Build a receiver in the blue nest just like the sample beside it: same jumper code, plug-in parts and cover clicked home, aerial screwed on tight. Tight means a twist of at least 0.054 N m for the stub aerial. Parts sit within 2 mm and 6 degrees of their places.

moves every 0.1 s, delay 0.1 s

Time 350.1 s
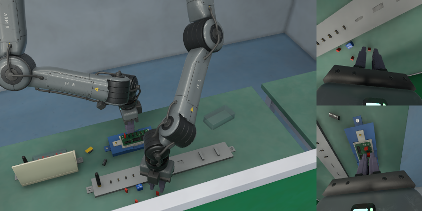C545 R475730446500600500468500595009e402645427 L501735389500600499596500471021e534634451

R499508500
R499506499
R501503500
hold
hold
hold
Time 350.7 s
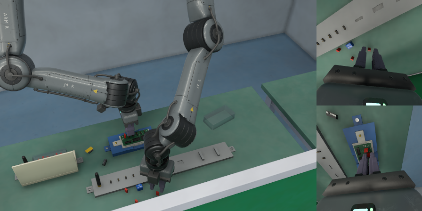C545 R475733446500600500467500594009e402645426 L501735389500600499596500471021e534634451

R500501501500500500508
hold
hold
hold
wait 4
R500494500 L500505499
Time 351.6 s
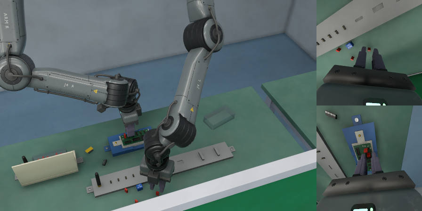C545 R475733446500600500467500594017e402645426 L501735389500600499596500471021e534634451

R498488499e498498497 L500510499500501501500
R491482497500498500500 L499511499
R483478493500496500500 L500510499
R469477488500493500500 L499507499500500500500
R457478484500490501500 L500505500500500500487
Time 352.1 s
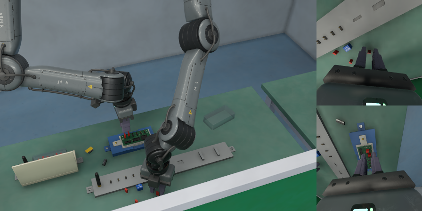C545 R471726445501600500464500593017e398643425 L501739389499600500595500470021e531633450

R452479482500488501500e459475478
R451481482500488500500e456468476
R449483481501488500500e451467485
R448484482501487501500e450467494
R450484482500487501500
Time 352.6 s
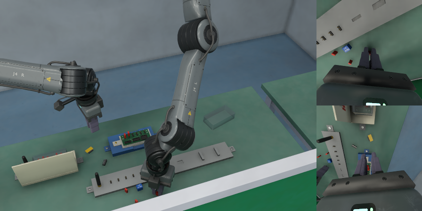C545 R442714434500600500443500582017e374630415 L501741389499600500595500470009e530633450

R454486483500488500500
R460489486500488500500
R468491488500488500500
R480494492500491500500
R488496495500495500500
